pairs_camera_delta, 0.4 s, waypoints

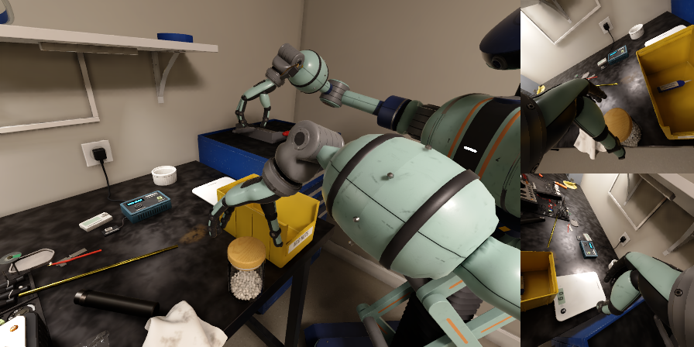R -20 -160 761, -3 91 42, -100 -1 -5, 42, tips 15 19 124, 21 75 125, 4 75 125, -12 76 121. L -23 112 452, -4 91 42, 93 18 -31, 96, tips 15 12 123, 21 -106 124, 4 -106 125, -13 -107 122. Camera 1286, 3 -91 -42

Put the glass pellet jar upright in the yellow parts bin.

R: grip=-1 thumb thumb_x=+0 thumb_y=+0 thumb_z=+0 index index_x=+0 index_y=+0 index_z=+0 middle middle_x=+0 middle_y=+0 middle_z=+0 ring ring_x=+0 ring_y=+0 ring_z=+0 | L: position x=-1 y=+32 z=+15 rotation rx=-0.1 ry=+0.5 rz=+0.1 middle middle_x=+0 middle_y=+1 middle_z=+0 ring ring_x=+0 ring_y=+1 ring_z=+0
